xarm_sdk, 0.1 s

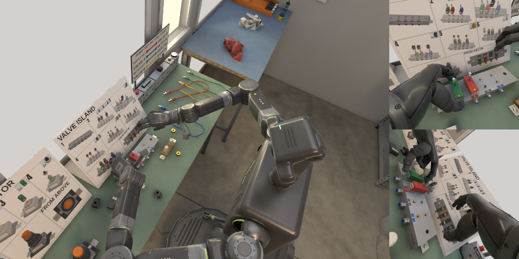R 556 -158 107, 51 6 -86, 62 66 42, 69, tips 15 4 124, 23 89 126, 6 89 126, -10 40 66, -21 39 59. L 536 26 60, -2 -48 -88, -100 1 2, 66, tips 14 -7 124, 23 -88 125, 6 -88 125, -10 -42 59, -22 -40 53. Base. Camera 195 440 1065, 14 -59 -79, -88 -44 17
right.set_servo_cartesian([556.3, -157.7, 107.0, 153.6, 17.3, 128.0])
right.set_gripper_position(613)
right.move_thumb(14.6, 4.5, 124.4)
right.move_index(23.3, 88.7, 125.5)
right.move_middle(5.9, 88.7, 125.7)
right.move_ring(-9.8, 40.3, 65.7)
right.move_little(-21.5, 38.5, 59.3)
left.set_servo_cartesian([535.9, 25.9, 60.2, 178.6, -28.9, -89.8])
left.set_gripper_position(584)
left.move_thumb(14.3, -6.7, 123.9)
left.move_index(23.1, -87.7, 125.4)
left.move_middle(5.7, -87.6, 125.0)
left.move_ring(-10.0, -42.2, 58.6)
left.move_little(-21.8, -40.3, 53.3)
base.move(0.0, 0.0, 0.0)

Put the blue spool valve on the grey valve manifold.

right.set_servo_cartesian([556.3, -157.7, 107.1, 153.6, 17.3, 128.0])
right.set_gripper_position(617)
right.move_thumb(14.8, 4.1, 124.4)
right.move_index(23.3, 88.9, 125.5)
right.move_middle(5.8, 88.9, 125.7)
right.move_ring(-9.9, 40.3, 65.3)
right.move_little(-21.2, 38.5, 59.3)
left.set_servo_cartesian([535.8, 26.4, 60.3, 178.6, -28.8, -89.7])
left.set_gripper_position(610)
left.move_thumb(15.3, -6.7, 123.9)
left.move_index(24.1, -89.7, 125.4)
left.move_middle(6.7, -88.7, 125.0)
left.move_ring(-10.0, -40.5, 63.7)
left.move_little(-21.6, -39.5, 56.2)
base.move(0.1, 0.0, 0.0)
